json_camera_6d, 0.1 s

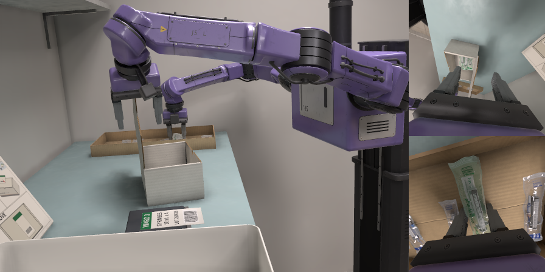R -109 13 1672, 7 95 32, 100 -6 -3, 44. L -140 -37 892, -2 74 68, -97 15 -19, 70. Base. Camera 391, -7 -97 -22
{"right": {"position": [-0.109, 0.013, 1.672], "rotation": [0.011, -0.317, 0.948, 0.998, -0.061, -0.032], "gripper": 0.044}, "left": {"position": [-0.140, -0.037, 0.892], "rotation": [0.237, 0.660, -0.713, -0.971, 0.145, -0.188], "gripper": 0.070}, "base": [0.000, 0.000, 0.000]}

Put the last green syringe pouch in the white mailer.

{"right": {"position": [-0.109, 0.015, 1.675], "rotation": [0.012, -0.318, 0.948, 0.998, -0.061, -0.033], "gripper": 0.041}, "left": {"position": [-0.141, -0.037, 0.893], "rotation": [0.237, 0.659, -0.713, -0.971, 0.146, -0.188], "gripper": 0.070}, "base": [0.000, 0.000, 0.000]}
